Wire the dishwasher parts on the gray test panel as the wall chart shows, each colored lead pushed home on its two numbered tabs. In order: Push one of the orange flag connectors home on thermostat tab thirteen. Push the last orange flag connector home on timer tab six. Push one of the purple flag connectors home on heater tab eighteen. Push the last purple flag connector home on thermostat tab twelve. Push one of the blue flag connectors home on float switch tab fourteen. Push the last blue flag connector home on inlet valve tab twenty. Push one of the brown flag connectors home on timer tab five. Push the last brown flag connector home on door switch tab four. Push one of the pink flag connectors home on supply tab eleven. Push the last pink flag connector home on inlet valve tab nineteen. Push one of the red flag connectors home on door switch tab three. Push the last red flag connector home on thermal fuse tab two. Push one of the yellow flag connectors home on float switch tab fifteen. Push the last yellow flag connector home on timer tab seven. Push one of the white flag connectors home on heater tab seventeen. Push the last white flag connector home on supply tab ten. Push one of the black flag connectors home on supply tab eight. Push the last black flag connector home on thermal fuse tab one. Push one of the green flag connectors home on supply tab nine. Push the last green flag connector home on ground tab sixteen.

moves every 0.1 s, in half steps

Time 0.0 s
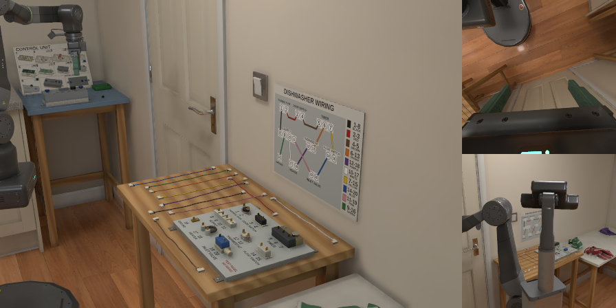C520 R338605802500600500479500598110e293527724

R500498498
R500480498
R500450498
R500430496
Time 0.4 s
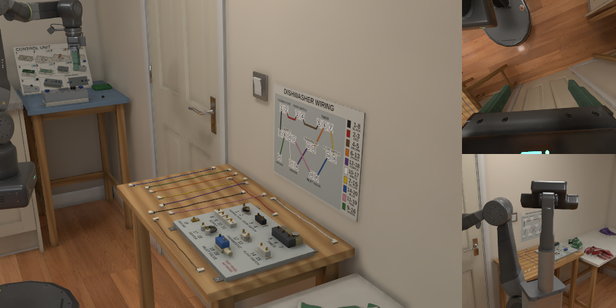C520 R338600802500600500479500598110e292527723

R500426496
R500428498
R500428498
R500428498
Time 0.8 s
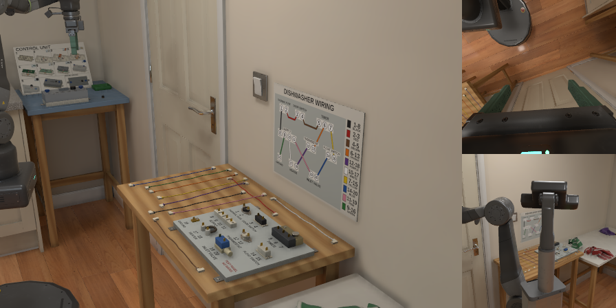C520 R338584802500600500479500598110e292527722

R500428498
R500448498
R500478498
hold
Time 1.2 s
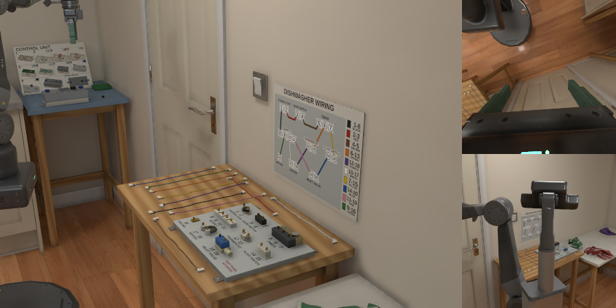C520 R338573802500600500479500598110e292527723

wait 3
R502498496
R501498494
hold
hold
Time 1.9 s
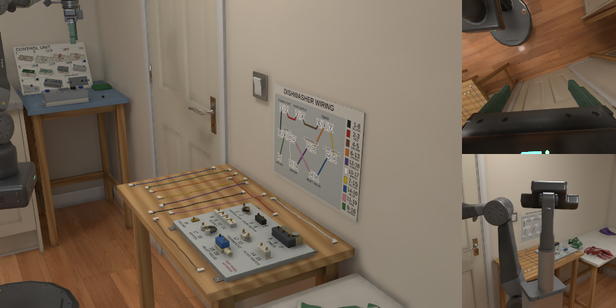C520 R338573802500600500479500598110e292527723

hold
B501498500
B503494500
B505489500
R502498496 B508482500
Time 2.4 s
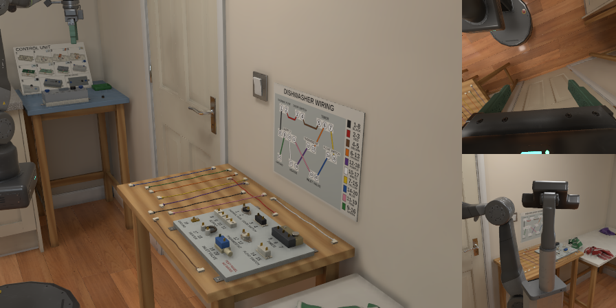C520 R340573800500600500479500598110e294527720

B511476500
B514471500
B517466500
B519461500
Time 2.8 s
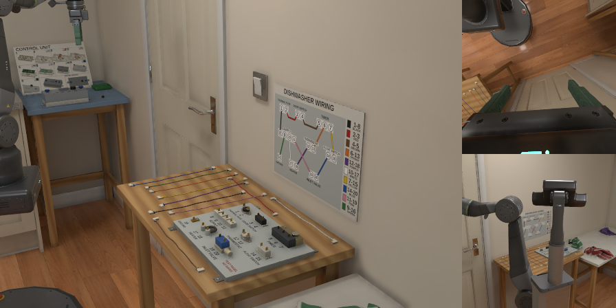C520 R347573791500600500479500598110e302527710

B521456500
B523452500
B525448500
B527445500
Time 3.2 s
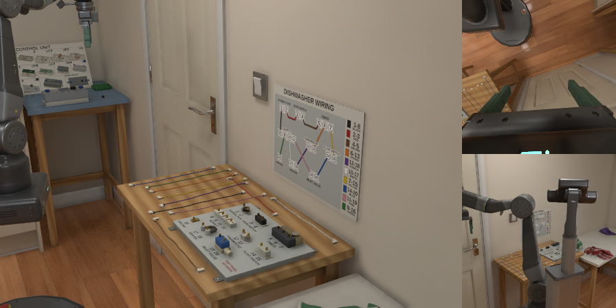C520 R362573771500600500479500598110e316527692

B528442500
B529439500
B530437500
B531435500
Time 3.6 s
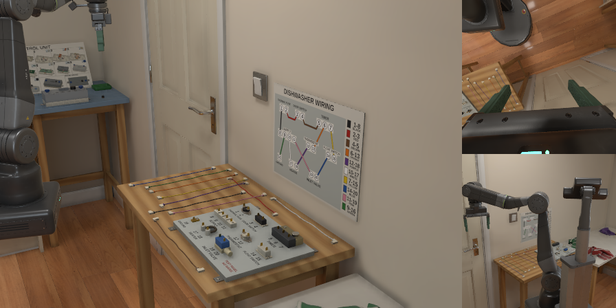C520 R380573748500600500479500598110e334527669

B531435500
B531434500
B531434500
B531435500
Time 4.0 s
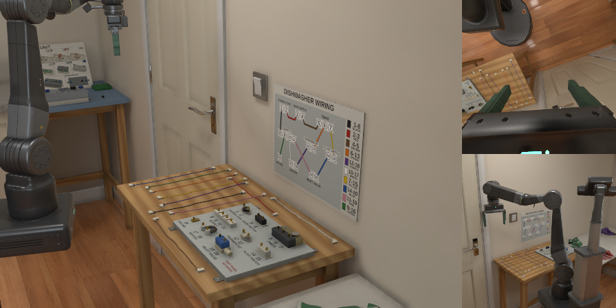C520 R400573723500600500479500598110e354527644

B531437500
B530438500
B529440500
B527443500
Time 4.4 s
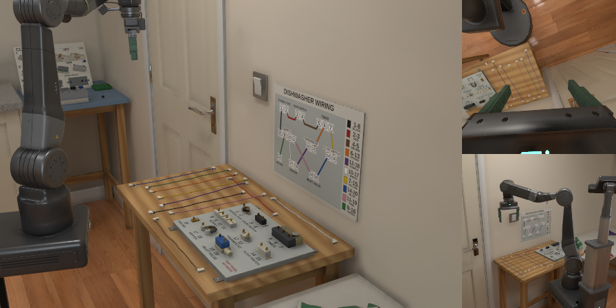C520 R419573699500600500479500598110e373527620

B526447500
B524450500
B522454500
B520458500
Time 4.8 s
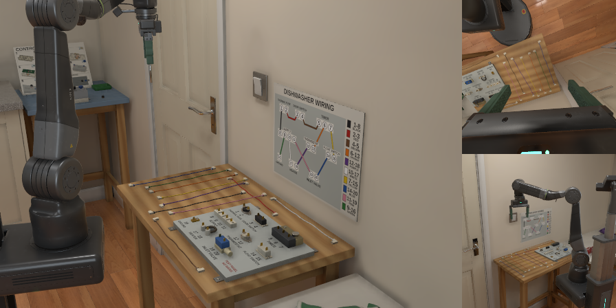C520 R434573680500600500479500598110e388527601

B517463500
B515469500
B513474499
B510479500
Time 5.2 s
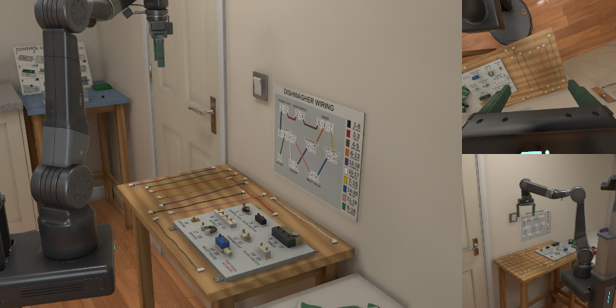C520 R444573667500600500479500598110e397527588

B507485500
B504491500
hold
hold
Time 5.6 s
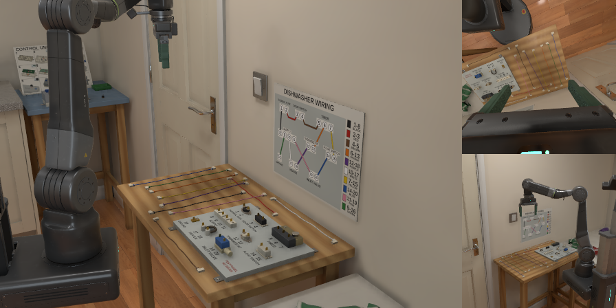C520 R447573663500600500479500598110e400527584

R498504500500502500460
R496522496498510504460
R493546495499518510460
R490572495499530516500
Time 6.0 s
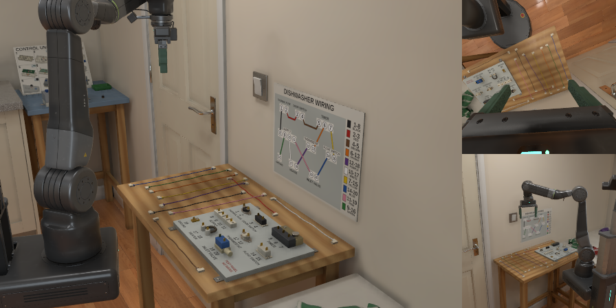C520 R446577663498600499484500599110e401527584

R485594493500542522460
R483612491502552528460
R479622492505558532460
R477626492509562533474
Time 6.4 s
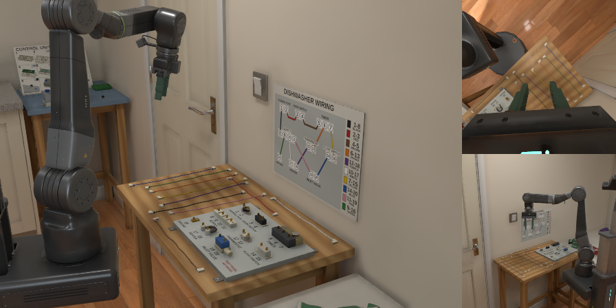C520 R442602662477597505523500597031e403527585

R477626492513562531500
R479626492517560529500
R479628492518558524500
R481628494520554520500
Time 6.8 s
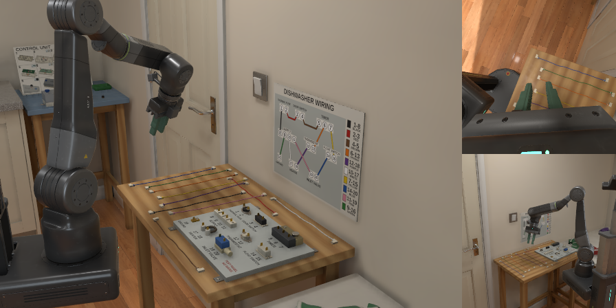C520 R437631661464588529564500577025e406528586

R483628493520550518500
R486628495517542515500
R490626495515532509500
R492612499512524505500
